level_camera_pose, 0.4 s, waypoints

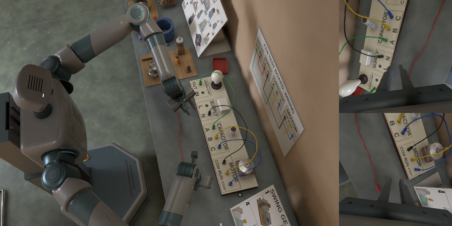R 30 1443 372, 23 97 7, 93 -20 -32, 27. L -15 1445 741, 27 96 5, -78 25 -57, 27. Base. Camera 1555, -7 89 45, 100 8 0
R507861343523597507593480468027 L496861435527596505422525443027 B500500500

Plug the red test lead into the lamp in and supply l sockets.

R498863338510596472599487492027 L484861452506594533406516470027
